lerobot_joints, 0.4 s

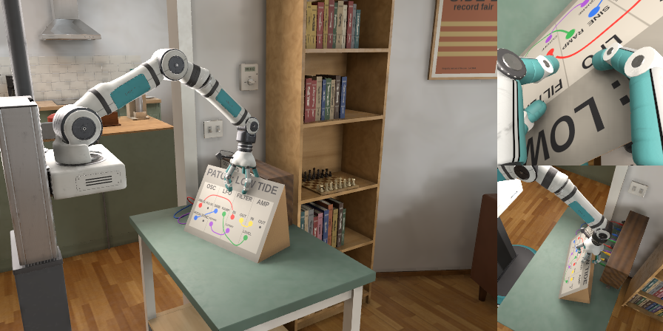R joints -8 55 77 -2 59 -3, 647 74 204, -19 -5 -98, 96 21 -20, 78, tips 0 -48 147, 41 -23 146, 29 35 146, -28 40 147, -46 -17 147. Torso joints 796. Base. Camera -113 -1311 735, 48 83 -27, 86 -50 -1
{"j1.pos": -7.8, "j2.pos": 55.2, "j3.pos": 76.6, "j4.pos": -1.8, "j5.pos": 59.5, "j6.pos": -3.3, "grip.pos": 50, "thumb_x.pos": 0.0, "thumb_y.pos": -47.8, "thumb_z.pos": 146.5, "index_x.pos": 41.0, "index_y.pos": -23.5, "index_z.pos": 146.3, "middle_x.pos": 28.5, "middle_y.pos": 34.9, "middle_z.pos": 146.2, "ring_x.pos": -28.1, "ring_y.pos": 39.7, "ring_z.pos": 146.7, "little_x.pos": -45.5, "little_y.pos": -17.1, "little_z.pos": 146.6, "t1.pos": 795.5, "forward.pos": 0.0, "left.pos": 0.0, "turn_left.pos": 0.0}

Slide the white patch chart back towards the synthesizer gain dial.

{"j1.pos": -7.4, "j2.pos": 55.6, "j3.pos": 76.1, "j4.pos": -0.5, "j5.pos": 59.1, "j6.pos": -3.1, "grip.pos": 40, "thumb_x.pos": 0.0, "thumb_y.pos": -48.1, "thumb_z.pos": 146.2, "index_x.pos": 38.6, "index_y.pos": 14.1, "index_z.pos": 138.1, "middle_x.pos": 20.6, "middle_y.pos": 10.0, "middle_z.pos": 136.9, "ring_x.pos": -19.8, "ring_y.pos": -2.4, "ring_z.pos": 129.7, "little_x.pos": -34.0, "little_y.pos": 17.4, "little_z.pos": 136.6, "t1.pos": 795.3, "forward.pos": 0.1, "left.pos": 0.0, "turn_left.pos": 0.0}
